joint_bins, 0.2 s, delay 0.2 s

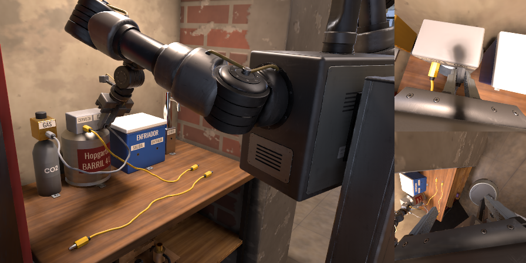R joints 170 -18 91 136 70 62 -167, 253 -355 491, 27 28 -92, -59 -71 -38, 110. L joints 114 29 -124 93 -70 -13 -14, 663 332 224, 46 28 -84, 28 -95 -17, 18. Torso joints 790. Camera -339 617 534, 79 -53 -31, -55 -84 5

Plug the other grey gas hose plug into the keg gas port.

128 128 128 128 128 128 128 255 128 128 128 128 128 128 128 77 128
